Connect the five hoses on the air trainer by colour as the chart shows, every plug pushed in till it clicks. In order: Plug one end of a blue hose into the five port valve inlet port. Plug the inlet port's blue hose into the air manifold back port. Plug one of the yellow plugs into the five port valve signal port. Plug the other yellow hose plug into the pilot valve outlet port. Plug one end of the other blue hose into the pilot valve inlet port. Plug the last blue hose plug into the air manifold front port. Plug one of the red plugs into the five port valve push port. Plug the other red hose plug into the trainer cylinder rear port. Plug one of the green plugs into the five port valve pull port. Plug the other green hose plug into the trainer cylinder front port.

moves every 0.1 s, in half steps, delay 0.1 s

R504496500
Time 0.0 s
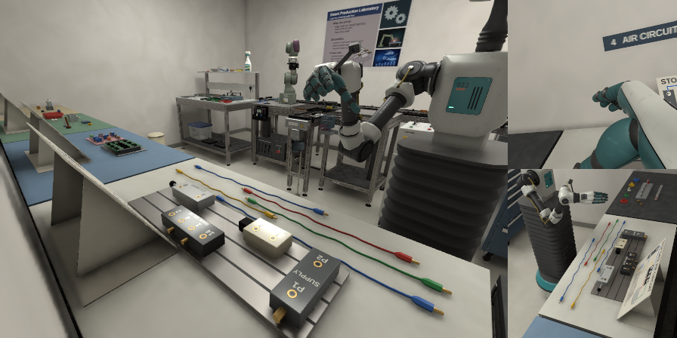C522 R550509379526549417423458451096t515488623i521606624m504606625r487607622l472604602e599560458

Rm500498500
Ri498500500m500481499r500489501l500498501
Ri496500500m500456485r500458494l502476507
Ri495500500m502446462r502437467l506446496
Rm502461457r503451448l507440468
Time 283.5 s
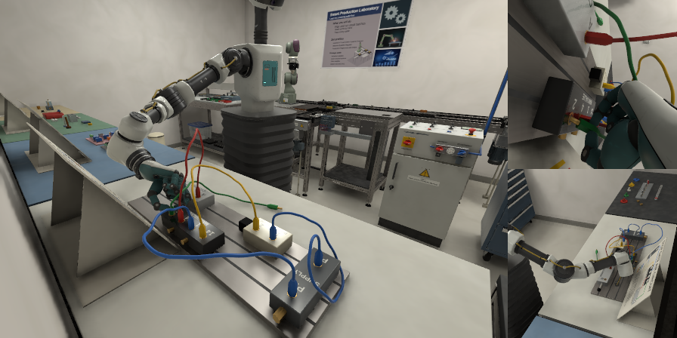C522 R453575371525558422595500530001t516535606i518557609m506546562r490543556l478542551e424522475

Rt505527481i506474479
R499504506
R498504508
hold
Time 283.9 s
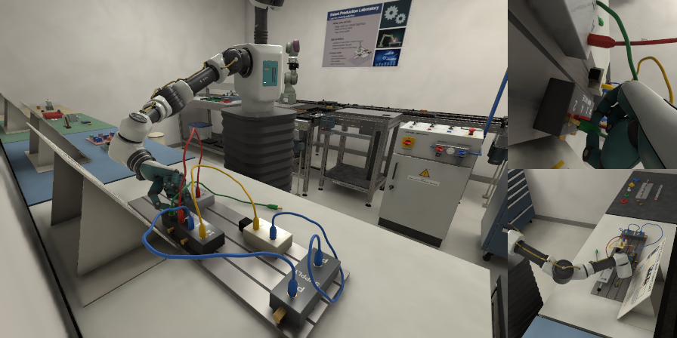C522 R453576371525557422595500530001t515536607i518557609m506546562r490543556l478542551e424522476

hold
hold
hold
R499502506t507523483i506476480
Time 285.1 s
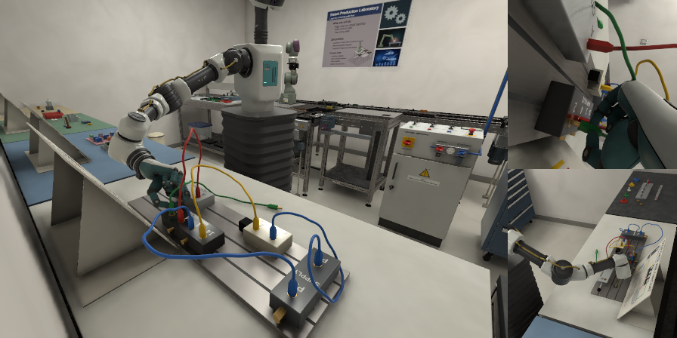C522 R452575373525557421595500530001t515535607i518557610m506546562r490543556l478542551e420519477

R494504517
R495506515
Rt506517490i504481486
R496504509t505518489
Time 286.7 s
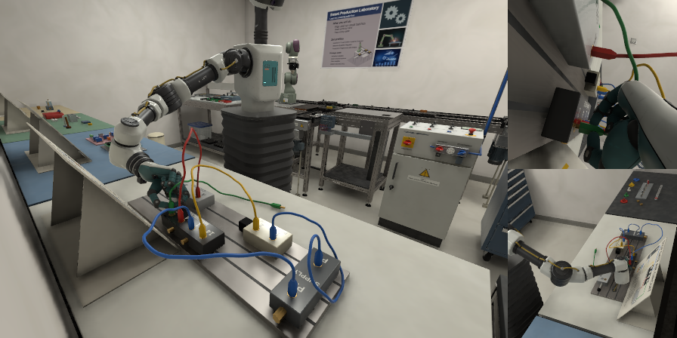C522 R451576375529553420595493530001t514535607i518557610m506545563r490543556l478542551e421520478

R503518503505500489500
R503522503505500489500
R503528503507500490500
R503532503506500492500
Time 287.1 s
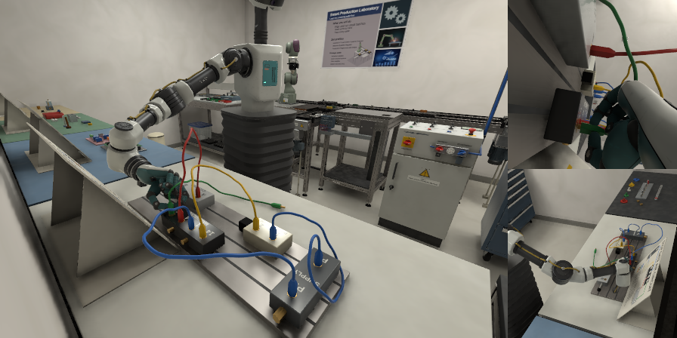C522 R451577375533551421594485530000t512536606i518558610m506545563r490543556l478542551e425523475

hold
hold
hold
hold
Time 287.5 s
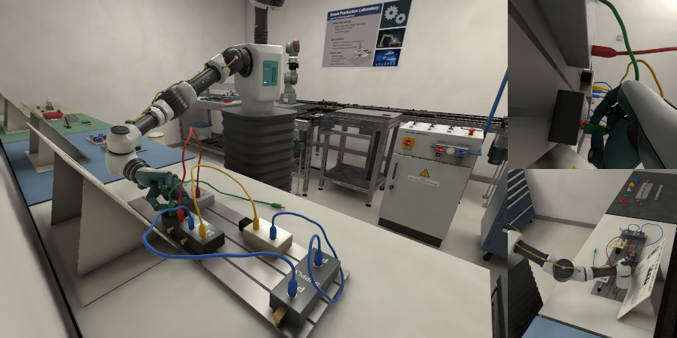C522 R451578375535551422594483530000t510537605i518558610m506545563r490543556l478542551e428524473

R506524507
R507526510
R507526510
R507526510
hold
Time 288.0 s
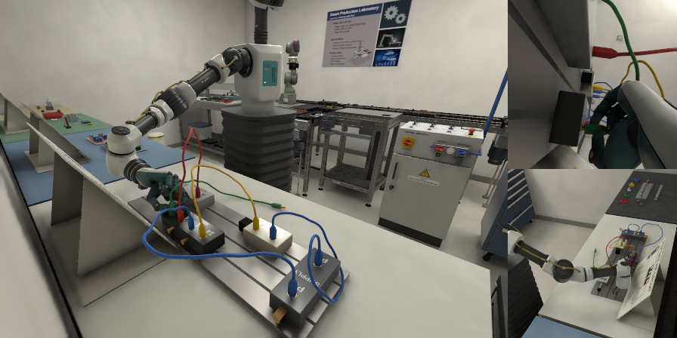C522 R451579375535551421594483530000t508537605i518558610m506545563r490543556l478542551e427524474

hold
R506524507
hold
hold
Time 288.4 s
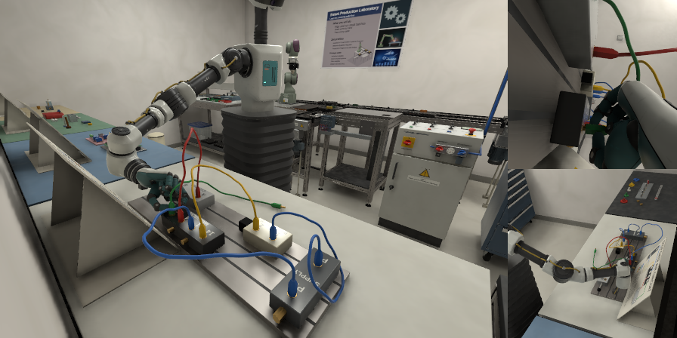C522 R451579375535551421594483530000t508538605i518558610m506545563r490543556l478542551e427524474

hold
R504508506502500501500t507514493i503484490
R503494503500500500500t500500501i500499500
R503490503t499498500i499502500
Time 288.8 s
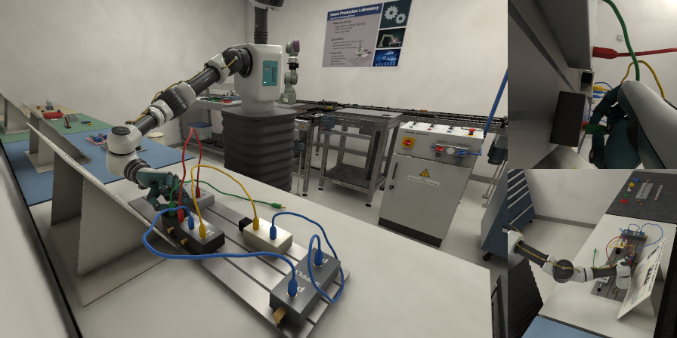C522 R451579375535552422594483530000t508537605i519558610m506545563r490543556l478542551e426524475

R505490503499500502500t499495501i499504500
R508490502503500512500t502490500i499511499m500499503r500499502l500499501
R507488499509500524500t506489501i499510498m500499506r500498506l501498505
R507486499513498530500t508495501i500504498m500500506r500499504l500499504
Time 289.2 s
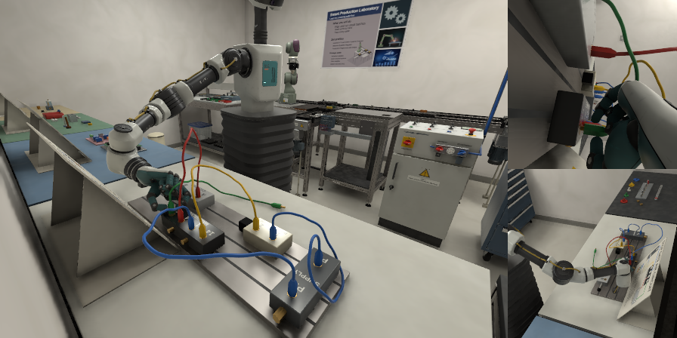C522 R451578375531556423595489530014t510527606i517568609m506544566r490542558l478540552e423522476

R505486498513498528500t506500501i500499499m500500506r500497504l500499503
R505488498507498519500t503502500m500500505r500498504l500499505
R504492500503500508500m500500504r500498505
R504494502t501501500i500499500r500500504
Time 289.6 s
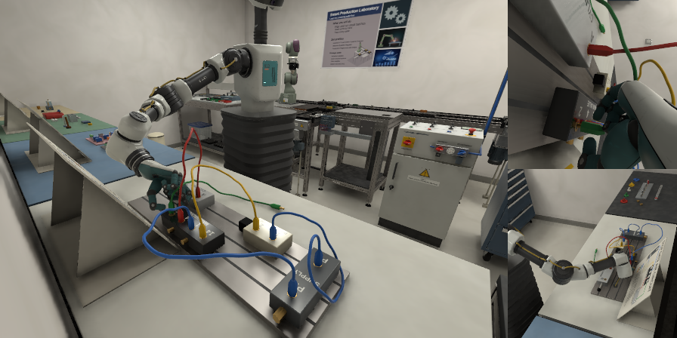C522 R451577374524564427595500531013t516527606i517567608m506544573r490539564l478539558e423521476

Rm500500502r500501504l501500502
Rr500502504l501501501
hold
hold
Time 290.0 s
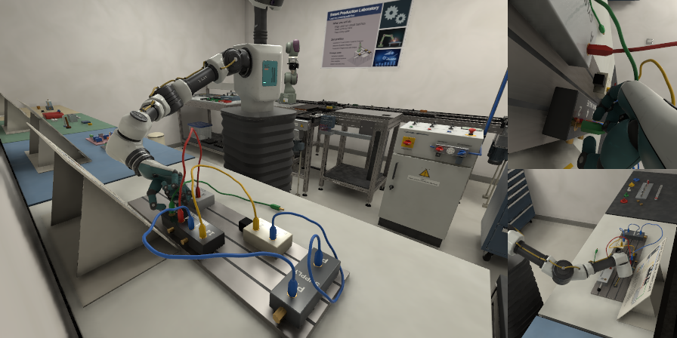C522 R451577374523564427595500530012t517528607i517566608m506543574r490540567l479539560e422521476

R504494500t501504500i501495500r500501500
Rr500500499
Rt500504500i500495500
R506494501499500502500i500499500l500499500
Rt500502500
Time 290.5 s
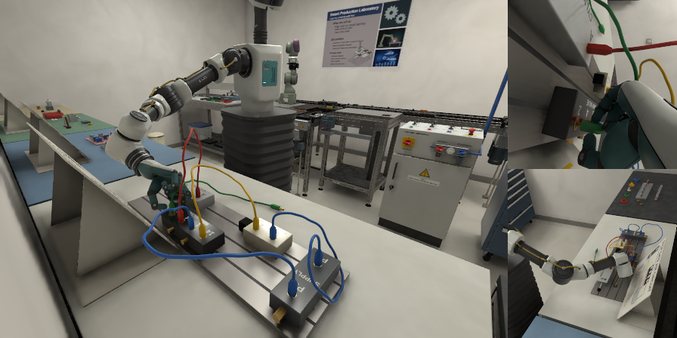C522 R451577374524564427595500530006t518532607i518562608m507543574r490540566l479540560e423521476

Rt500502500
Rt500503500
R504496502t500503500
hold
Rt501502497i501495497r500501500l500500499
Rt502513492i503485492m500500498r500501498l500500498
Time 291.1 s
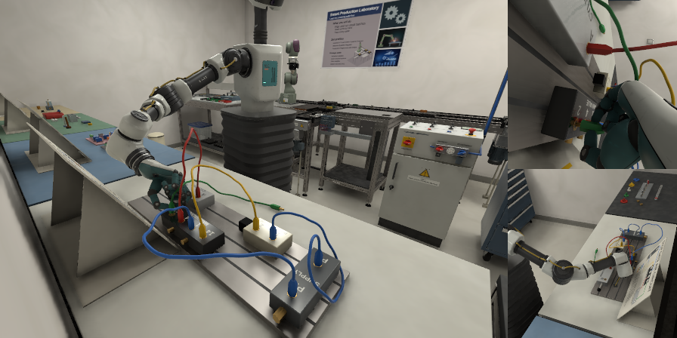C522 R451577374523564427595500531002t518536607i518561608m507543574r490540566l479539560e423521476

Rt503521485i505478485m500500497r500500497l501500497
Rt503524483i504477484m500500497r500500497
R503496503501500498500m500500497r500500497l501501497
R501498503503500493500t504525482i505477484m500500497r500500497
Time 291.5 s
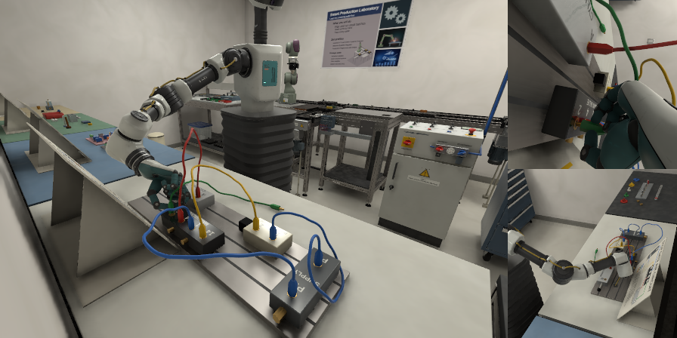C522 R451577374523564427595500530000t518536606i519559607m507544570r490540562l479539556e423521476

R502502501506500487500m500500497r500500497l500500498
R502508501505500485500t504525481i506476483m500500497r500501497l500500498
R504516502504500486500
R504522502506500487500i506476483m500500497l500501498
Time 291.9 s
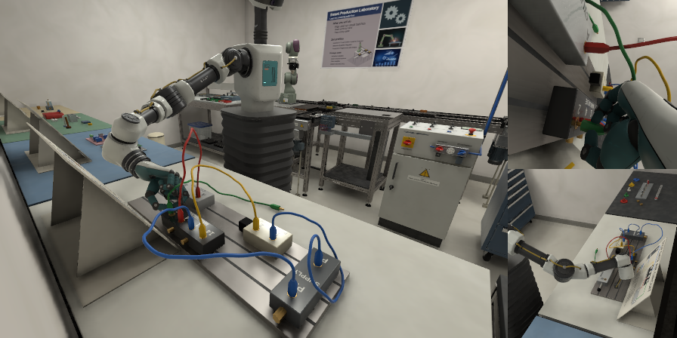C522 R451577374529563428595491531000t517536606i518559607m507544566r490540558l479539554e427522473

R505526503505500489500m500500497r499501498
R505526503
R507522503503500497500i506475482m500501498r500501499l500501499
hold
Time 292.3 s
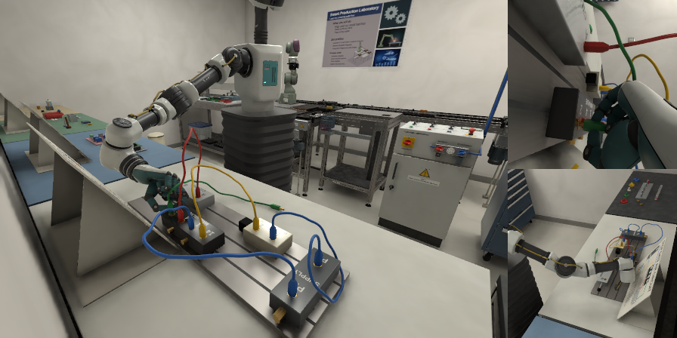C522 R451578373532563429594486531000t515538605i518560608m507544563r490541557l478541552e431522470

hold
R506520505499502506500t506524484r500501499l500501499
R508520510498500510500
R510520511499500513500
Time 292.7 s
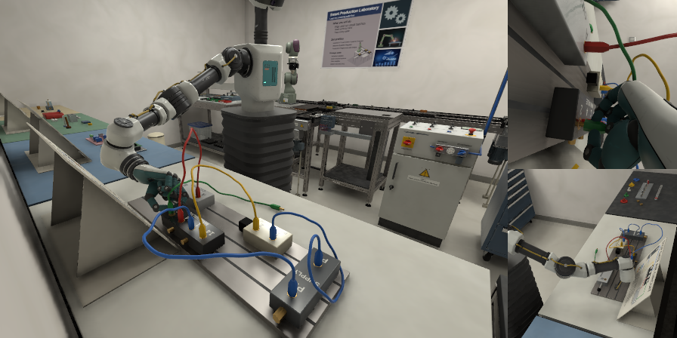C522 R451578374530563429595489530000t514538605i518560608m507545562r490542556l478542551e429523472

R507520508499500511500
R507518508498500508500
hold
hold
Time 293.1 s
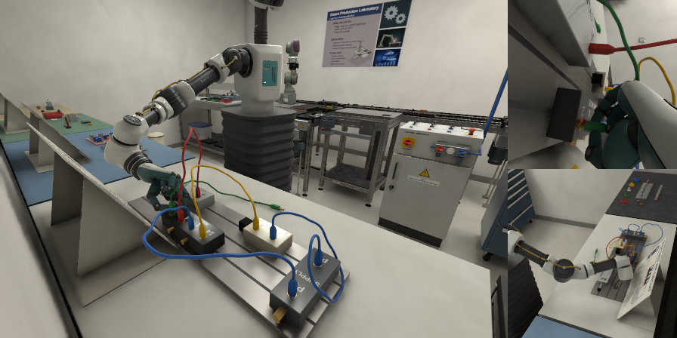C522 R451578374527563427595495530000t513538605i518559608m507545562r490543556l478542551e426523474

hold
R501520507504500495500
R499520506507500490500
R499520506508500488500
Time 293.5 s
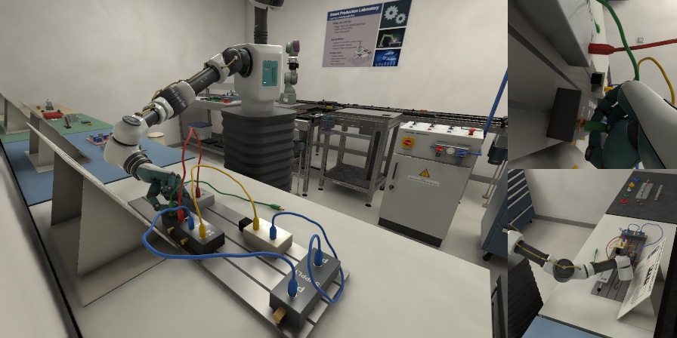C522 R451578374529564428595491530000t513538605i518559608m507545562r490543556l478542551e428523473

R501520507505500489500
hold
hold
hold
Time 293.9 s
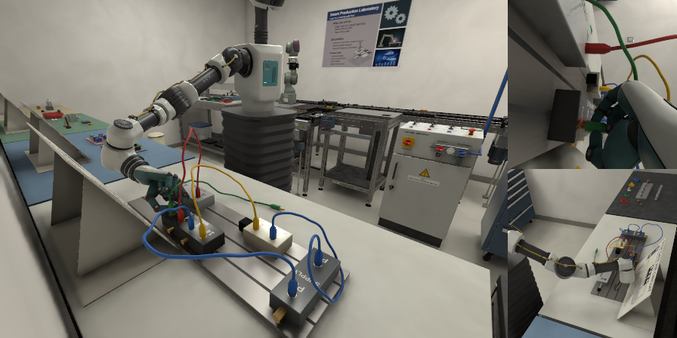C522 R451579374532563429594485530000t512538605i518559608m507545562r490543556l478542551e430523471

R502520510501500507500
R503520512499500513500
R501520512498500514500
R501520512499500511500
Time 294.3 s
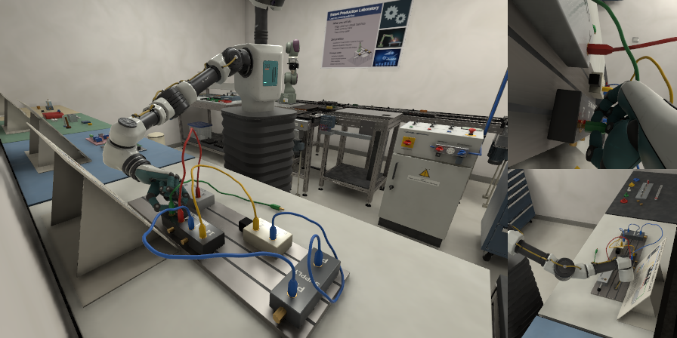C522 R451579374529563428595491530000t512538605i518559608m507545562r490543556l478542551e427523473

R500520509501500507500
R500520509
hold
hold
R503504508500500500500t509523485i506476483m500500501
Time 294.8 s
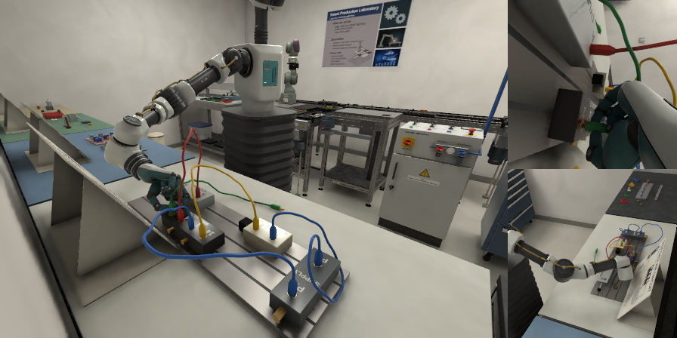C522 R451579374527564428595494530000t512538605i518559608m507545562r490543556l478542551e426523474

R504492506t507513493i503485490m500499504r500500503l501498502
R505490504t506499500i501499497m500498508r500499504l502497504
R504490506499500502500t504490502i499507499m500498508r500498508l501498507
R503484508494500504500t503489502i498508499m500500503r500499505
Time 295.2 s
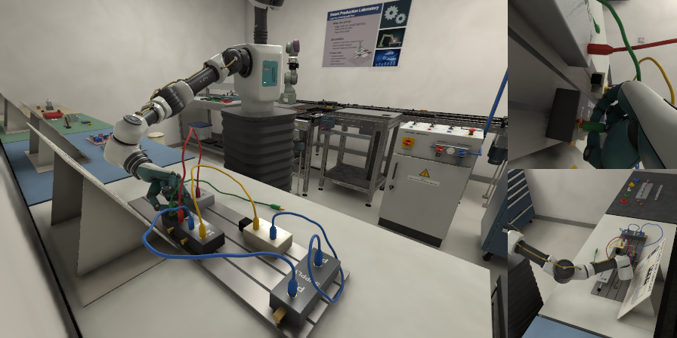C522 R451578374527564428595494530003t516534606i519561607m507542570r490541560l479539555e424522475

R504478506489500504500t502491502i498508501m500500503r500499504
R503474503485500504500t500498499i499502500m500501504r499500504l500500502
R503474503485500504500r499500505
R505478504r500500505
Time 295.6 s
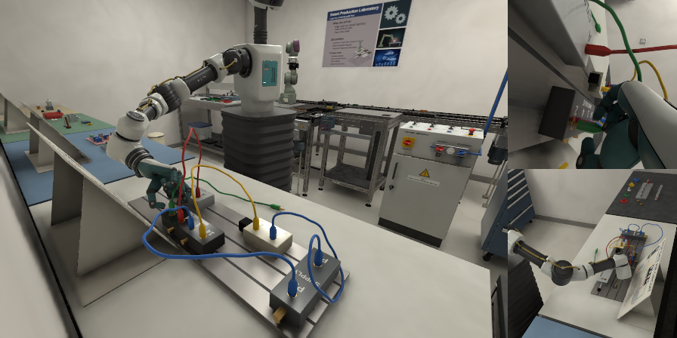C522 R451574374525558423595499530013t517527607i517567607m507543574r490540566l478539559e419518478

Ri500499500r500501504
R503492503
hold
hold
hold
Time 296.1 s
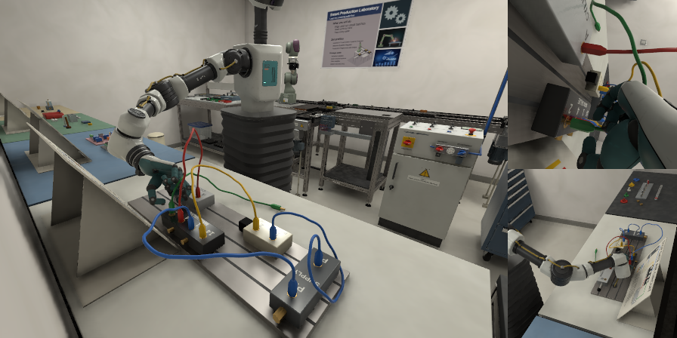C522 R451573374525557422595500531012t517527606i517566607m507543575r490540569l478539560e418517478

Rr501500500
Rr501500499
hold
Rr500500499
Rr500501498
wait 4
Rr499500500
hold
hold
Rr500499500
hold
hold
hold
R502496501t500504500i500496500
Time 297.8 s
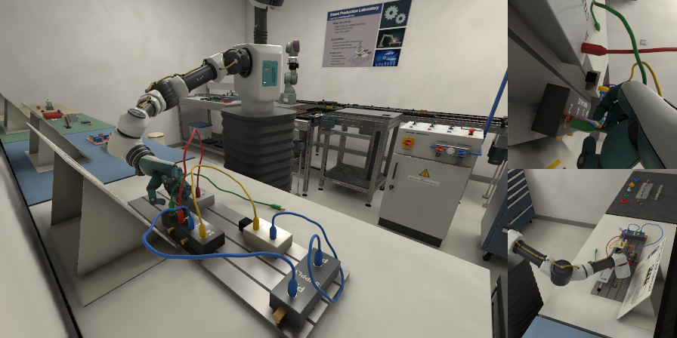C522 R451573375525557422595500531012t517527606i517566607m507543575r490540566l478539560e418517478

R502498501499500502500t500505500r500501500
R502498501i500495500
R502496501i500495500
Rt500501500i500495500
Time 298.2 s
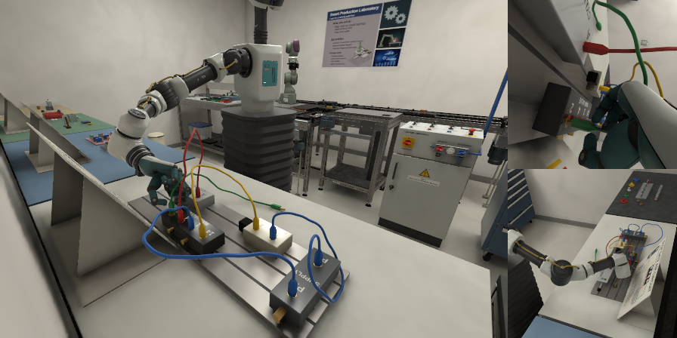C522 R451573374525557422595501531005t517532606i518561608m507543575r490540566l478539560e419517478

Rt500502500i500495500
Rt500503500i500501500
Rt500503500i500501500
Rt500503500
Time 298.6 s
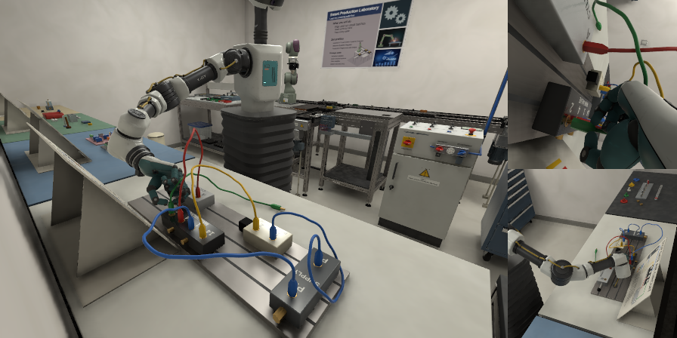C522 R451574374525557422595501531001t517535606i518559608m507543575r490540566l478539560e419518478

Rt500503500
Rt500503500
Rt501503497i501494497m500500499
Rt502511493i503487493m500500497r500500497l501500498
R501498503501500498500t503518488i504481488
